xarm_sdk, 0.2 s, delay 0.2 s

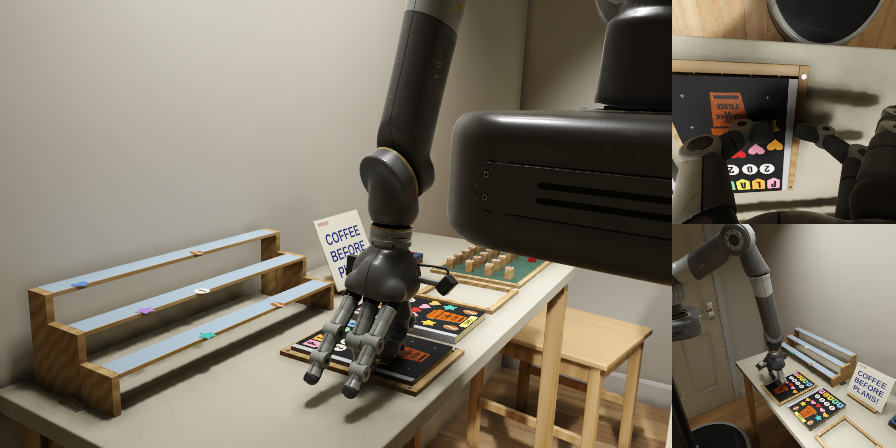R 459 -158 18, 1 8 -100, -17 98 8, 25, tips 0 -25 156, 30 124 158, 0 24 160, -30 123 159. Base. Camera -62 492 399, 67 -71 -21, -73 -69 2
arm.set_servo_cartesian([458.6, -157.9, 18.1, 175.3, 1.3, -170.4])
arm.set_gripper_position(140)
arm.move_thumb(0.0, -24.8, 156.4)
arm.move_index(30.3, 123.8, 157.8)
arm.move_middle(0.0, 23.5, 160.4)
arm.move_ring(-30.3, 122.5, 158.7)
base.move(0.0, 0.0, 0.0)

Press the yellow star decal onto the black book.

arm.set_servo_cartesian([458.9, -156.0, 15.5, 175.0, 1.2, -170.3])
arm.set_gripper_position(148)
arm.move_thumb(0.0, -26.5, 159.0)
arm.move_index(30.3, 125.6, 155.8)
arm.move_middle(0.0, 23.0, 160.3)
arm.move_ring(-30.3, 124.0, 157.4)
